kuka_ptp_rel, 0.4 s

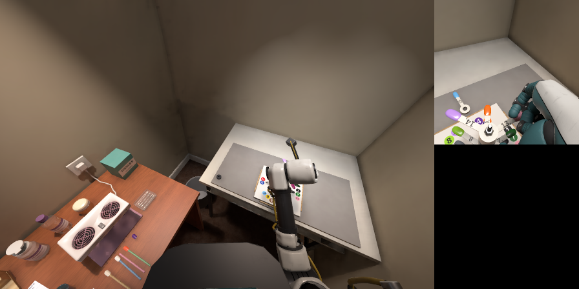R joints 4 7 121 -27 -95 81, 424 -347 981, 41 7 -91, 16 -99 0, 21, tips 16 22 106, 17 72 108, 6 44 74, -10 41 65, -21 39 60. Torso joints 411. Base. Camera 75 -5 1516, 70 -1 -71, -2 -100 0

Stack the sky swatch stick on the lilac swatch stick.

PTP_REL {A1 -0.44, A2 0.49, A3 1.71, A4 0.35, A5 -1.16, A6 -0.20}
GRIP(21.3)
